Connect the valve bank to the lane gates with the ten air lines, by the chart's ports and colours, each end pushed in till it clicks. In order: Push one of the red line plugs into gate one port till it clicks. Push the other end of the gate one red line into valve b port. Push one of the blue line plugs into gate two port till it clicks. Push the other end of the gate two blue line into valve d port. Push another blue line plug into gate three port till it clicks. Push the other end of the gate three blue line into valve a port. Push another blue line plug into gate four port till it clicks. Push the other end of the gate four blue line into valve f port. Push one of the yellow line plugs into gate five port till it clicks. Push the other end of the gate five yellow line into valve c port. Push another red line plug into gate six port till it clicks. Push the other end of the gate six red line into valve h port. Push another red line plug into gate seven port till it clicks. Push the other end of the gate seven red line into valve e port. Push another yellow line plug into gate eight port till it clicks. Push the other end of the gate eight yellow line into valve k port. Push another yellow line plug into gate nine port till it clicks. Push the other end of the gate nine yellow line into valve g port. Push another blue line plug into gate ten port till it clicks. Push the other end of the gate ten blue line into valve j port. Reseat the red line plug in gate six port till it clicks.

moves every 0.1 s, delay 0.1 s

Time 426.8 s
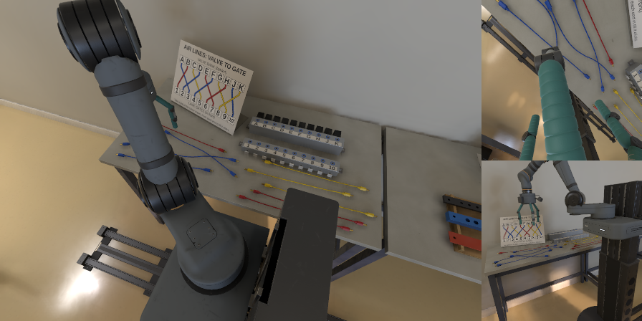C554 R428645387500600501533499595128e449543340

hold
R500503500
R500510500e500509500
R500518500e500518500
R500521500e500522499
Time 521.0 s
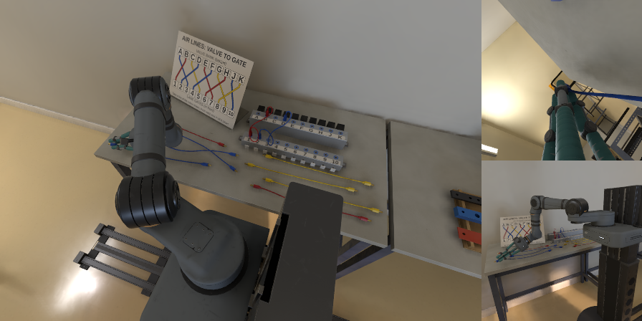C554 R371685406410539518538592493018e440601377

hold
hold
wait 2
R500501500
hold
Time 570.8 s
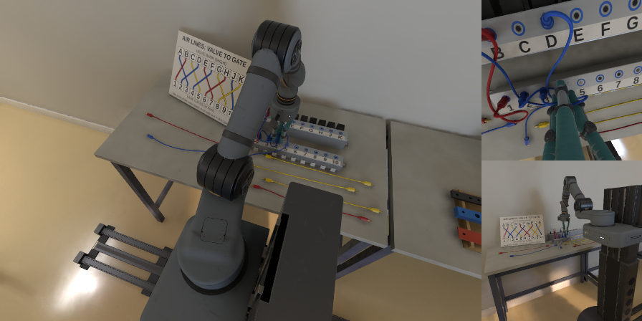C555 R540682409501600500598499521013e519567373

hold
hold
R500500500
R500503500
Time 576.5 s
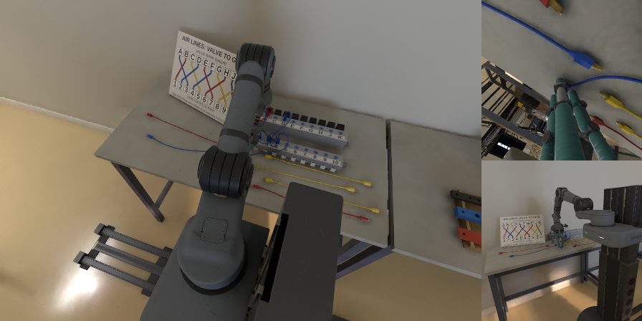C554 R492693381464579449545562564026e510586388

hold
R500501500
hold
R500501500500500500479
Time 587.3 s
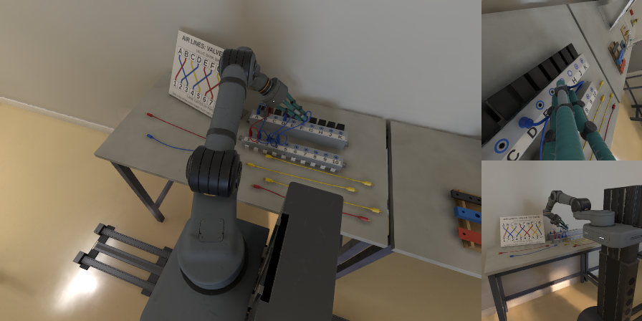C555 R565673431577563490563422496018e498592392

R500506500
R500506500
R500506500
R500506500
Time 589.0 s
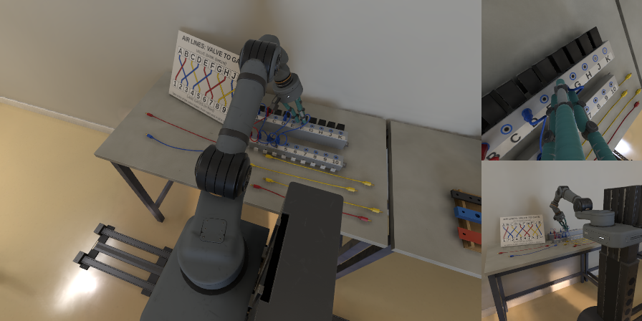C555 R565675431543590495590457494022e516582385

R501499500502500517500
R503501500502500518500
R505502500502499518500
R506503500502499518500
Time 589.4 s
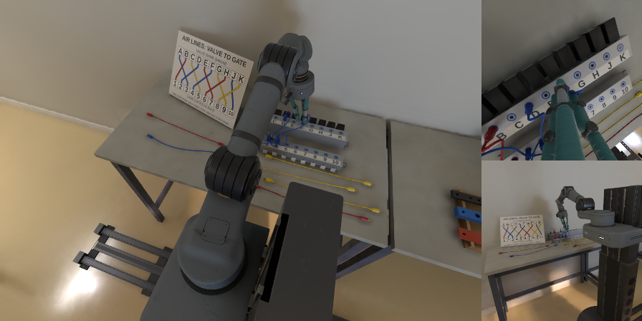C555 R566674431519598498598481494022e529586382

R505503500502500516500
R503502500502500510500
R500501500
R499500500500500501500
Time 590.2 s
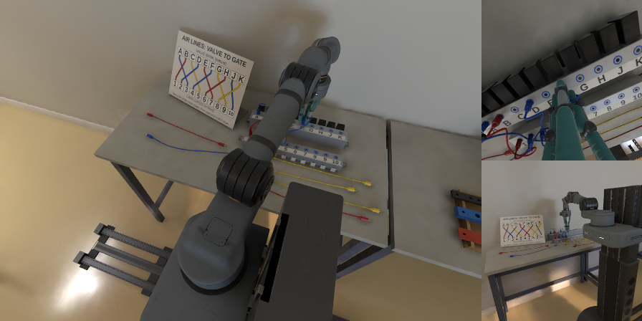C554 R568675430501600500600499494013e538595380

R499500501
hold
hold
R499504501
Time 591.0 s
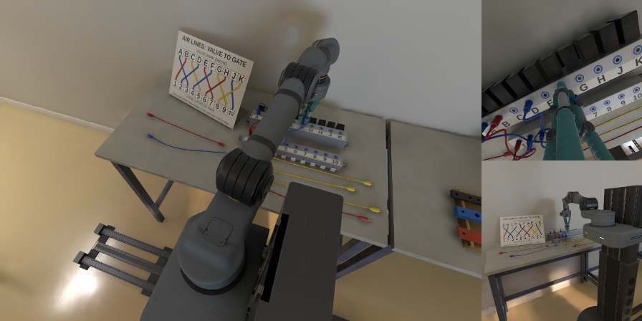C554 R569676431501600501600499494012e538595381

R499513501
R499512501
hold
R499507501
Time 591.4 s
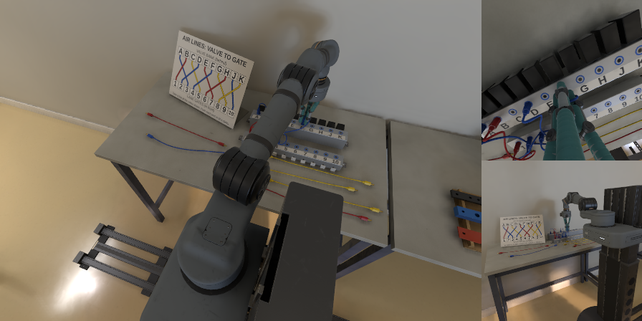C554 R569677431501600501600499494012e537595382

R499503501
R499501501
R499499501
hold
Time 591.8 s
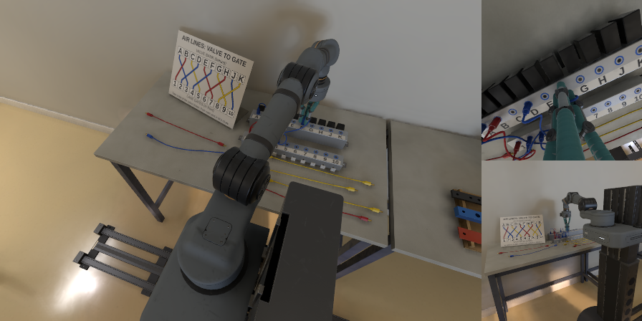C554 R568677430501600500600499494012e537595381

hold
R499499501500500501515
hold
hold
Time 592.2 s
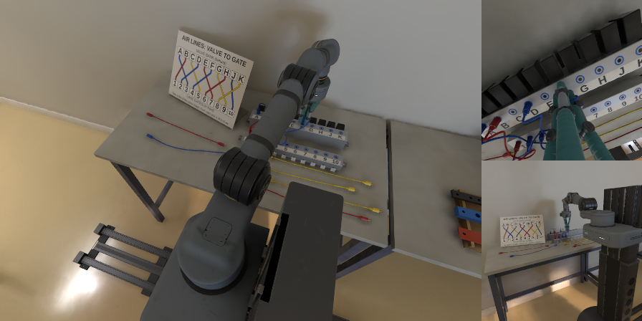C555 R568677430500600500600500494016e537596381

hold
hold
hold
R501492499500500500503
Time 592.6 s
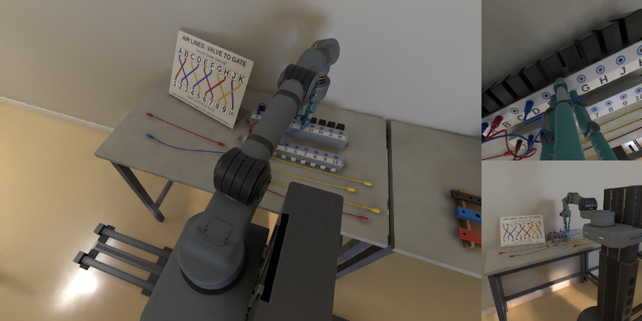C555 R568677430500600500600500494027e537596381

R500476498
R497463495500500501500
R494459490501501504500
R492466485501502509500
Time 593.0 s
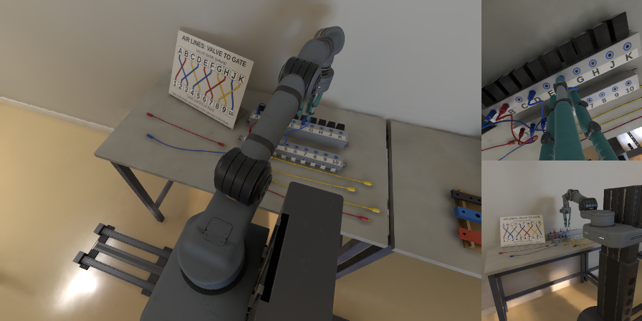C555 R567663428498600501600502494030e537587378

R489478482502503514500
R486489479503503517500
R483495475503504517500
R480499472503504517500
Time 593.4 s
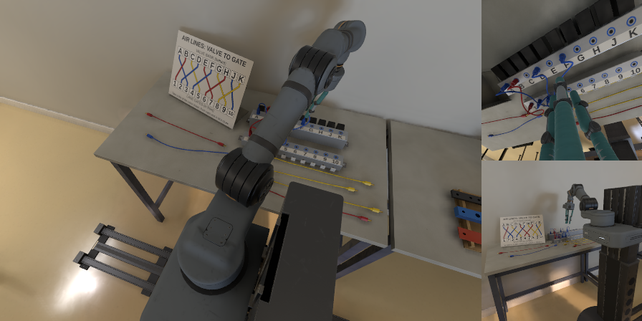C555 R561656419476597506596524489030e542577369

R478503470503503518500
R477507469503503518500
R476510468503503518500
R474514467502503518500
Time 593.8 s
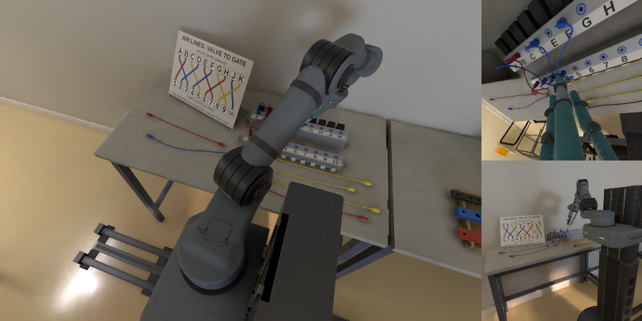C555 R551659406452587513586549487030e546571360

R473516467502503518500
R474519468503503518500
R475521469503504517500
R476523471503504517500
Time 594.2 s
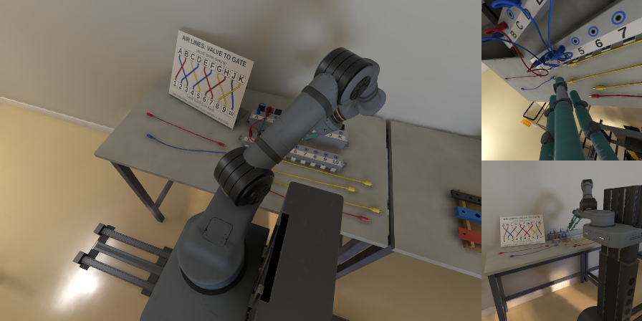C555 R539667392432571520570570486030e554574354

R477525474503503517500
R479526477503503518500
R482527481503503517500e524547491
R485528487502503515500e516551493
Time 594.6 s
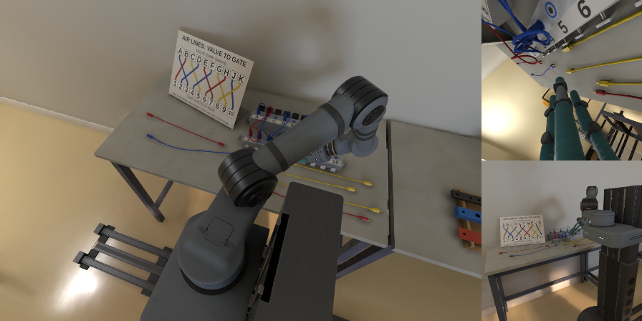C554 R530679382417549527548587487030e565591349

R485529492502502512500e512550496
R489523496501501508500e506535498
R496511498
hold
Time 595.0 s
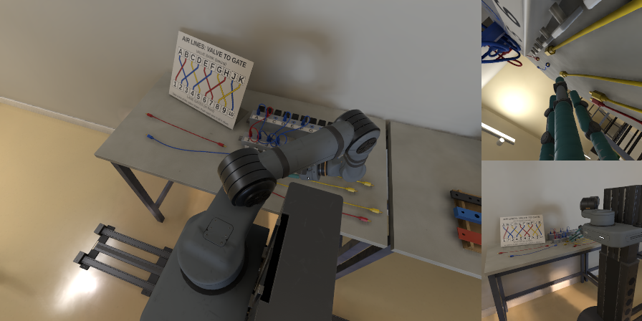C555 R525688379412537530535593488030e569607348

R500499500500501499500
hold
hold
hold
R485503506499497499500
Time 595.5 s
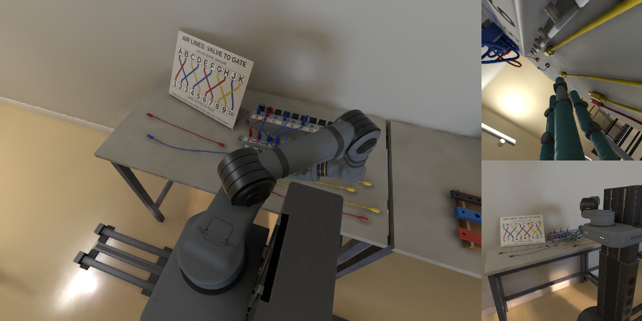C555 R525688379413538531536593488030e569606348

R471506512499496499500
R470509513500497499500
R480511508500499499496
R491510503
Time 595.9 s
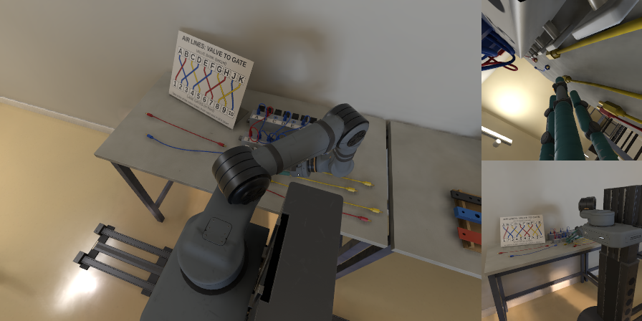C555 R516691383412539526537592489030e563608355

R498508501500500500500
R500505500
hold
hold
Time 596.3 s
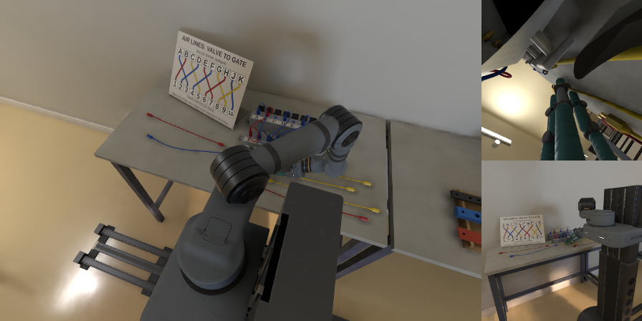C554 R514693384412539526537592489026e562610356

R500502500500500499495
hold
hold
hold
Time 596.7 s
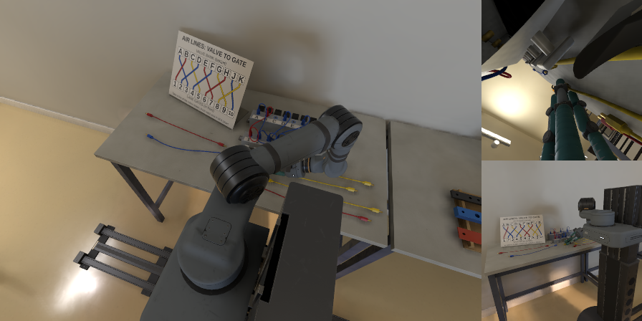C554 R514694384412539527537592489021e562610356

R500501500500500500479
hold
R500501500
hold
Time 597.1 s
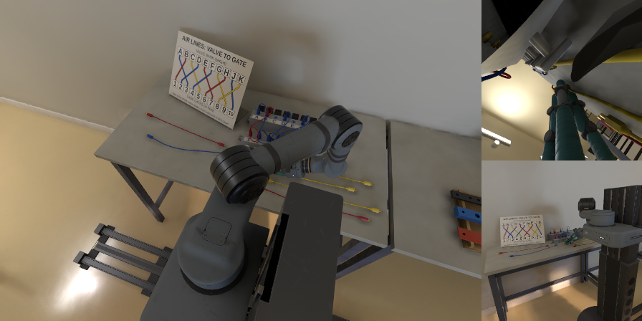C555 R514694384412539527537592489018e562610356

hold
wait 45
R500500500
R500495500
R500488500
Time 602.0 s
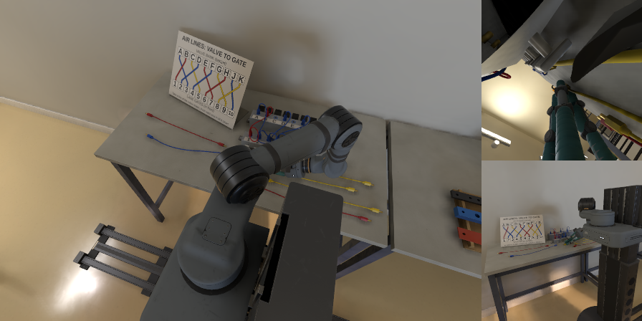C555 R514694384412539527537592489018e562609356

R500481500
R500478500
R500485500
hold
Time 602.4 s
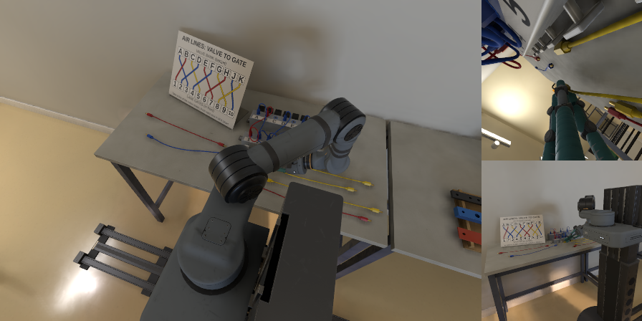C554 R514686384412540527538592489018e561601355

hold
hold
hold
R501486501499498494500
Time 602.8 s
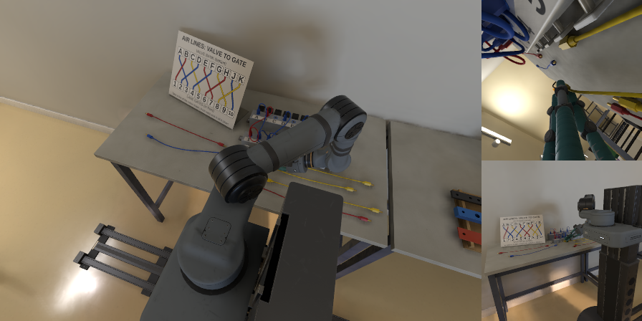C555 R514685384412539526537592489018e561602355

R502473503499497488500
R503471504499496484500
R504475505499495484500
R508479506499495484500
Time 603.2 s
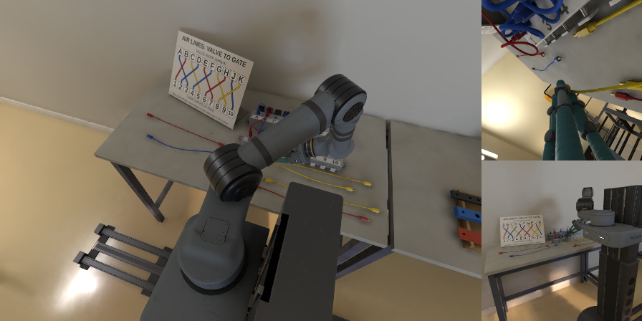C554 R515675386420556523555583490018e550579356

R510481507499495484500
R510483508499495484500
R511485509499495484500
R513487509500495483500
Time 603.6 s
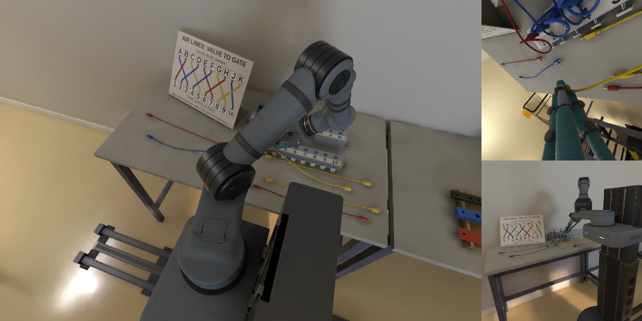C554 R520667389435575516575566493018e536565356

R514488510500496483500
R514490510499496483500
R515492510499495482500
R516494511499495482500
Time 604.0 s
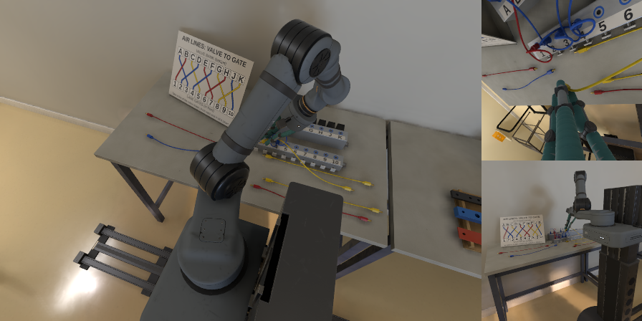C554 R526662393456589512590544498018e523557356

R516496511499496483500
R516498511499496483500
R516500510499496482500
R515502510499496482500
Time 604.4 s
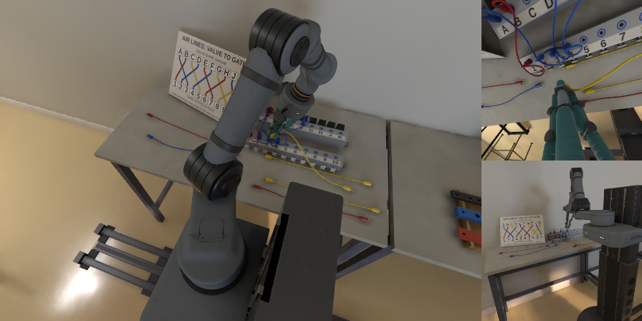C554 R533660398480598508598520504018e514554357

R514503509499496482500
R514505508499495482500
R513508508499495482500
R513510507499496482500
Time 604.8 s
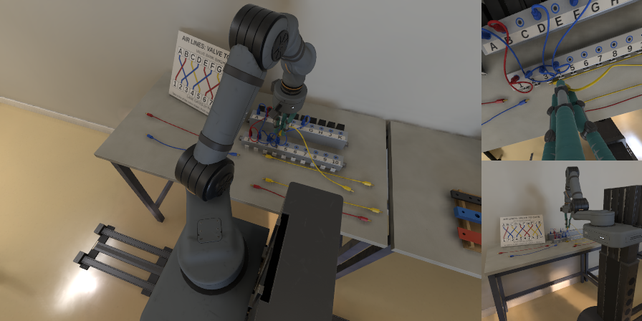C554 R540662402506600507599493511018e505555360

R512512506499496482500
R510516505499496482500
R508519504500496483500
R505521503500497489500
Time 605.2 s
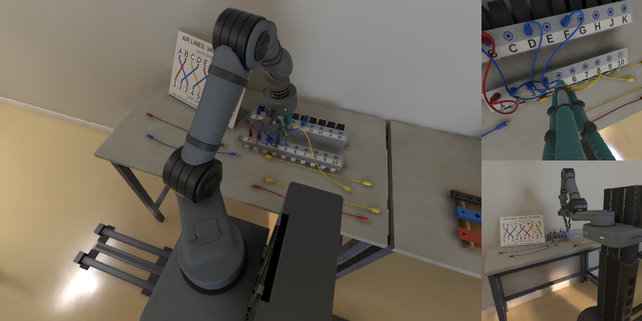C555 R544668405531595507593468517018e497559364

R503521501500499495500
R503514500
hold
hold
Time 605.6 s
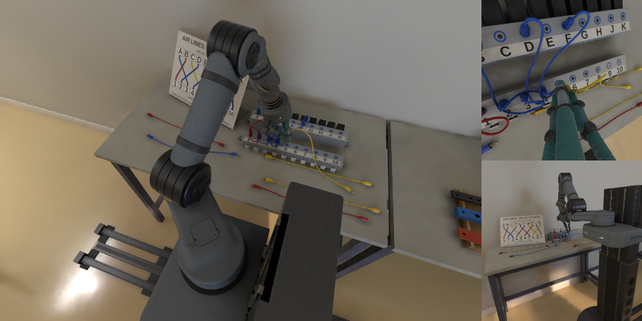C555 R546675406537592508591462519018e496564366

hold
hold
R500501500
R500502500499500499500
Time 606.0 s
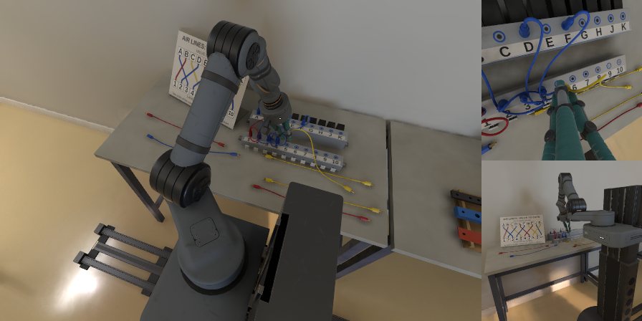C555 R546675406537592508591462519018e497564366

R500507499498501498500
R500511498497502498500
R500510499
R500507500
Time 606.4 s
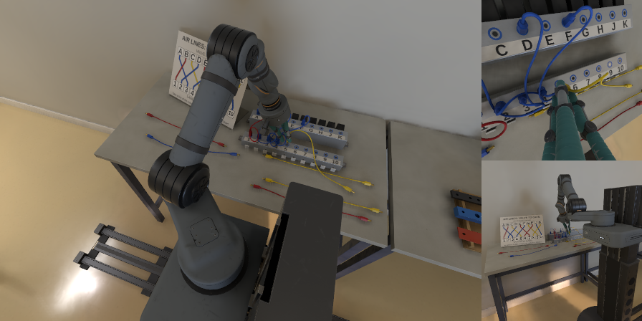C555 R546678406539592504590461518018e496568368

R499506500
R499506500
R500507500
R500507499
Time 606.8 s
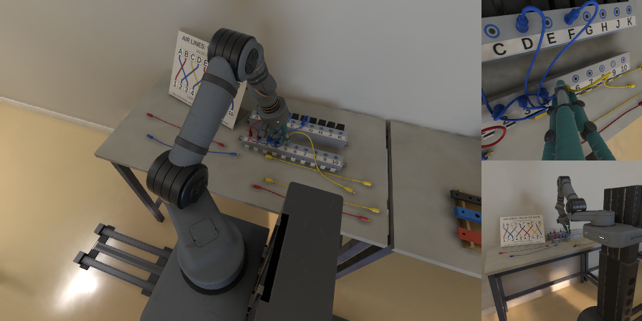C554 R546681406540592505590460518018e496569369

R500506499
hold
hold
hold
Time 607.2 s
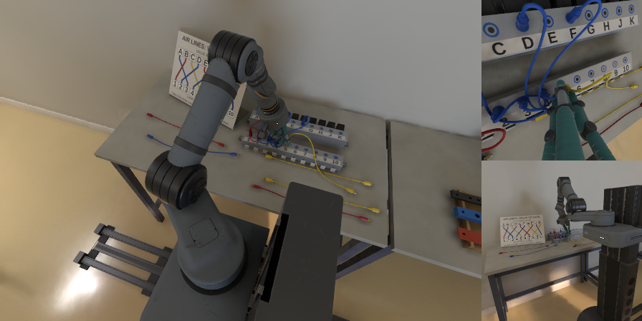C554 R546682406540592505590460518018e496570369

R501501499498500508510
R502500499497500515504
R505500500497500518500
R506501501498500519500
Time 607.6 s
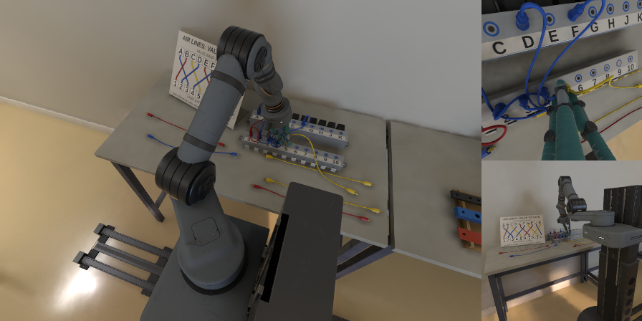C555 R546682405527596502594473519022e507567371

R506501501499500519500
R506501502499500518500
R504500502500499512500
hold
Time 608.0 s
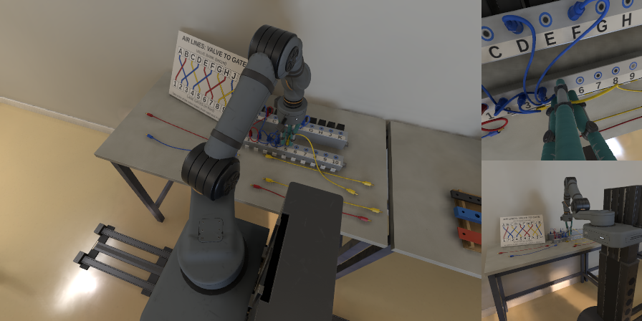C555 R549682406503600499598497519022e521570371

hold
R499500500500500500478
hold
hold
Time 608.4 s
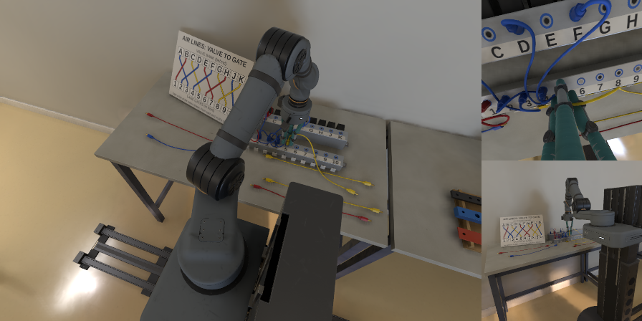C554 R549682406501600499598499520020e522570371

hold
hold
hold
R500501500
